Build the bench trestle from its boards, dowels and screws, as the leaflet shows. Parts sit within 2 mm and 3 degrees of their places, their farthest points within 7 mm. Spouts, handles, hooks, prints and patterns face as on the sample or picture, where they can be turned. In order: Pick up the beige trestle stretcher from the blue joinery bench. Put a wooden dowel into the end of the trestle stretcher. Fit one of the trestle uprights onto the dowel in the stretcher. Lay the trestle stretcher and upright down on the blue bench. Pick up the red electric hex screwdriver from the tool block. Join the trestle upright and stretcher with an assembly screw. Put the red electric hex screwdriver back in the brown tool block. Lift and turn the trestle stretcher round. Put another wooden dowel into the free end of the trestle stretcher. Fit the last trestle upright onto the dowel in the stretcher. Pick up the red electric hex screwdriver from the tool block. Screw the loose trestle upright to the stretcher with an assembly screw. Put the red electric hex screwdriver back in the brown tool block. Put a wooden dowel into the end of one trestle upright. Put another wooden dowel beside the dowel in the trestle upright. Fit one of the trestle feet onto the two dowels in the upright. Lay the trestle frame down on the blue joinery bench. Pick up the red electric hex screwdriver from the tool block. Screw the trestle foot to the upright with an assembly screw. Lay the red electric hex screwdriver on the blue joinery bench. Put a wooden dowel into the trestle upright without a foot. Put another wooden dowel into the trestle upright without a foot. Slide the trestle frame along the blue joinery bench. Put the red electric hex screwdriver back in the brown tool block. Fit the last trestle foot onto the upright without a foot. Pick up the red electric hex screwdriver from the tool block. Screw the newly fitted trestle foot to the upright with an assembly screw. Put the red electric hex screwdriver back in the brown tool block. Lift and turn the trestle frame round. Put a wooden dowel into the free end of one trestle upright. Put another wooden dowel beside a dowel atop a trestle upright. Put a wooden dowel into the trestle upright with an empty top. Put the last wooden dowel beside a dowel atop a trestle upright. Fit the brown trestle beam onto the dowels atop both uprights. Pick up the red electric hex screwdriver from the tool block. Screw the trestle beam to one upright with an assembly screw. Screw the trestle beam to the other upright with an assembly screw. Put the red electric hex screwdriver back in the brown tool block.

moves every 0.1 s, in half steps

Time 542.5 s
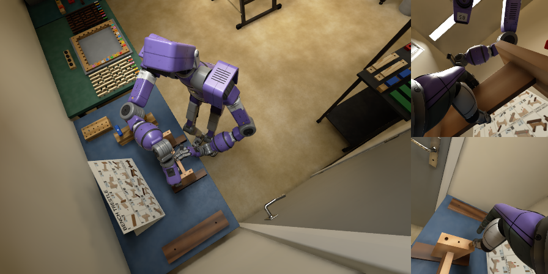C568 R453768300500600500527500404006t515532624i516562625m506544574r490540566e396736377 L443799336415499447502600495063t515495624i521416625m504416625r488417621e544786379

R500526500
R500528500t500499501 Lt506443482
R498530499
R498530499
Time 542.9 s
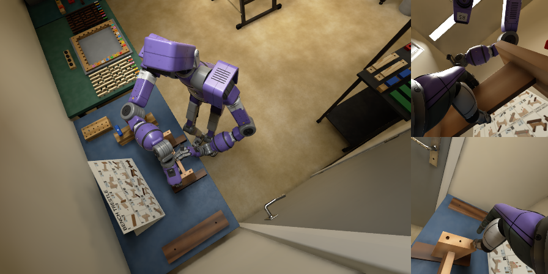C568 R453770300500600499527499404006t514532624i516562625m506544574r490540566e396737378 L443799336415499447502600495063t515495624i521416625m504416625r488417621e544786379

R498530499502500501500
hold
Rt501498501
hold
R496518498
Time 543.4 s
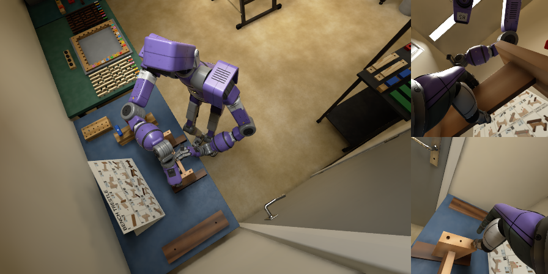C568 R453770300500600500527500404006t514532624i516562625m506544574r490540566e396737377 L443799336415499447502600495063t515495624i520416625m504416625r487417621e544786379

R496498498t502498501
R490478502t502497502
R479460509498502499500
R457466522498506499500t500501500
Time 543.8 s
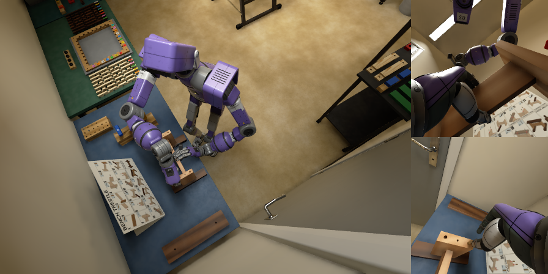C568 R451766301500600500527500404008t516530625i516562625m506544574r490540566e394736378 L443799336415499448502600495063t515494624i521416625m504416625r488417621e545786379

R428494537500510500500
R410514545500512500500e422514549
R401520549500514500500t499500499e420514557
R403520550500514500500e426516563
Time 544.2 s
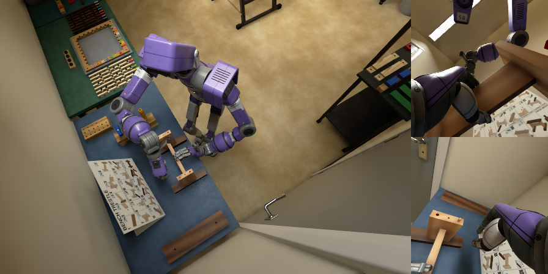C568 R433767310500600499518499402007t516531625i516562625m506544574r490540566e379738387 L443799336415499448502600495063t515495624i521416625m504416625r488417621e544786379

R407520548502512501500e434516565
R403520546502512501500e438514566
R402522548503512499500e442512571
R401520549502514501500e445510577
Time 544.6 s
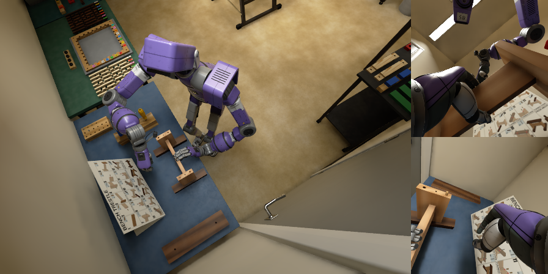C568 R413771320500600500509500400007t515531624i516562625m506544574r490540566e365741402 L443799336415499448502600495063t515495624i521416625m504416625r488417621e544786379

R407518548500512500500e452504577
R404522549500512500500
R405520547502512501500
R402520548502514501500
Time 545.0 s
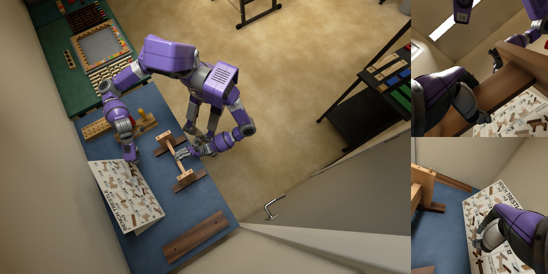C568 R395774330500600499501499400007t515531624i516562625m506544574r490540566e356742419 L443799336415499448502600495063t515495624i521416625m504416625r488417621e544786379

R401520549500514500500
R407520548500512500500
R404520549500512500500
R402520548500514500500e485482571
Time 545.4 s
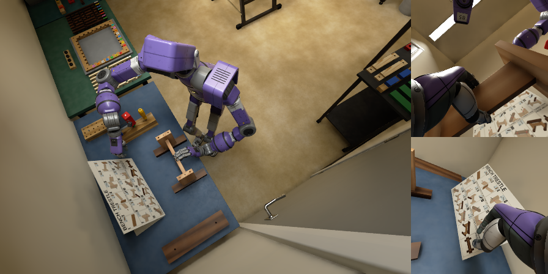C568 R372779341500600500490500400007t515531624i516562625m506544574r490540566e351741437 L443799336415499448502600495063t515495624i521416625m504416625r488417621e544786379

R401520549502514501500
R407518548502512501500
R402520548500512500500
R402520548500514500500
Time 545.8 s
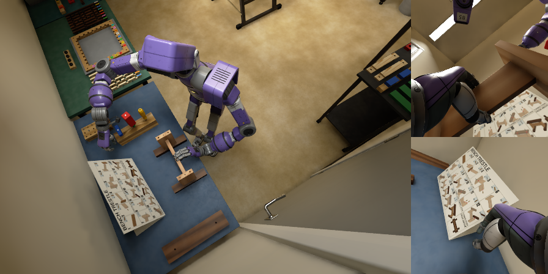C568 R351783352500600500481500402007t515531624i516562625m506544574r490540566e349738450 L443799336415499448502600495063t515495624i521416625m504416625r488417621e544786379

R404520549500514500500
R407520548500512500500
R404518549500512500500
R404520549500514500500
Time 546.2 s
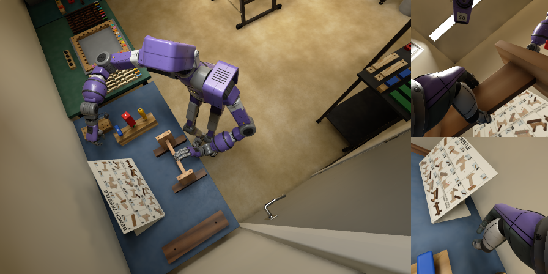C568 R333787361500600500472500404007t515531624i516562625m506544574r490540566e349735459 L443799336415499448502600495063t515495624i521416625m504416625r488417621e544786379

R402520548500514500500
R401520549500514500500
R404518549499512502500e499494506
R407520548501512503500e498496499
